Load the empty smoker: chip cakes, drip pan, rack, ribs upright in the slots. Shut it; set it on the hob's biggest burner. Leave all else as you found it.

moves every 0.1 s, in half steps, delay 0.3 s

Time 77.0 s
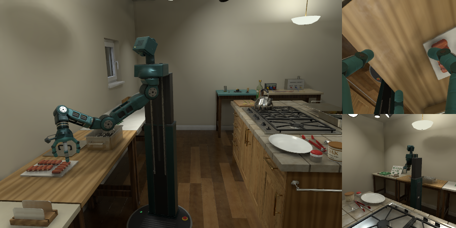C515 R351635547499600504458496591109t500442653i556532652m443533653e398601592

hold
hold
hold
hold
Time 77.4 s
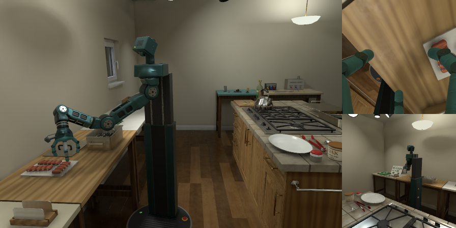C515 R351634548499600503458496591109t500442653i556532652m443533653e397601592

hold
B500500500 E495500
E475499
E443498
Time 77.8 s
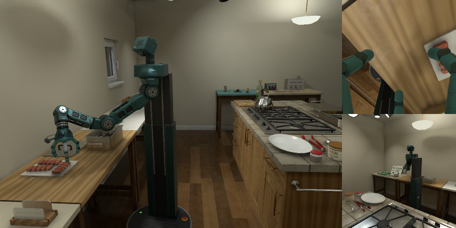C515 R352634547499600503458496591109t500442653i556532652m443533653e398601591

E408496
E382495
E373494
E383495
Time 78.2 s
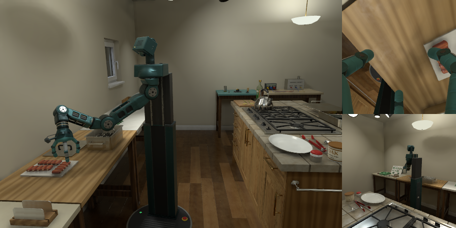C515 R352634547499600503458496591109t500442653i556532652m443533653e398601591

E410496
E446497
hold
hold
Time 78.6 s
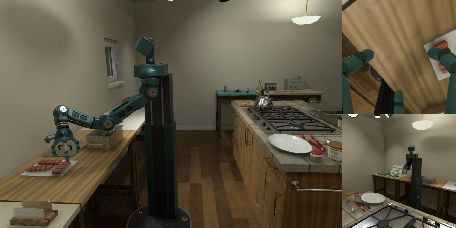C515 R352634547499600503458496591109t500442653i556532652m443533653e398601591

hold
hold
hold
hold
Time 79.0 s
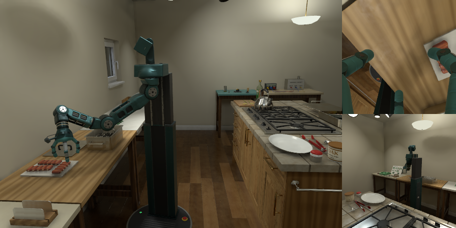C515 R352634547499600503458496591109t500442653i556532652m443533653e398601591

R482502501502502510500
R462502504501502522500
R446504510503502536500
R435506517504502546500
R433506527506500554500
